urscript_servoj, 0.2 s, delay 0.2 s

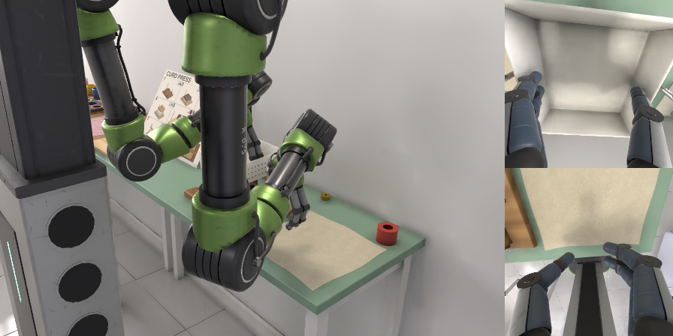R joints -20 -8 120 37 -94 119, 378 -39 113, 0 0 -100, 0 -100 0, 42, tips 0 -30 145, 12 29 147, -12 29 147. L joints -8 4 116 -45 -113 -103, 476 239 162, 8 1 -100, 3 100 1, 126, tips 0 73 147, 12 -75 146, -12 -75 147. Torso joints 657. Base. Camera -292 -703 631, 60 70 -39, 76 -65 1
servoj([-0.3570, -0.1433, 2.0995, 0.6488, -1.6482, 2.0801]) # right
rq_move(170) # right
set_thumb([0.000, -0.030, 0.145]) # right
set_index([0.012, 0.029, 0.147]) # right
set_middle([-0.012, 0.029, 0.147]) # right
servoj([-0.1437, 0.0636, 2.0269, -0.7844, -1.9655, -1.7939]) # left
rq_move(0) # left
set_thumb([0.000, 0.073, 0.147]) # left
set_index([0.012, -0.075, 0.146]) # left
set_middle([-0.012, -0.075, 0.147]) # left
set_torso([0.657])
set_base([0.000, 0.000, 0.0000])

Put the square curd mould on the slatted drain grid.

servoj([-0.3573, -0.1450, 2.1011, 0.6488, -1.6477, 2.0801]) # right
rq_move(169) # right
set_thumb([0.000, -0.030, 0.146]) # right
set_index([0.012, 0.030, 0.147]) # right
set_middle([-0.012, 0.030, 0.147]) # right
servoj([-0.1390, 0.0600, 1.8646, -0.7504, -1.9051, -1.7286]) # left
set_thumb([0.000, 0.097, 0.132]) # left
set_index([0.012, -0.095, 0.134]) # left
set_middle([-0.012, -0.095, 0.135]) # left
set_base([0.000, 0.000, 0.0001])
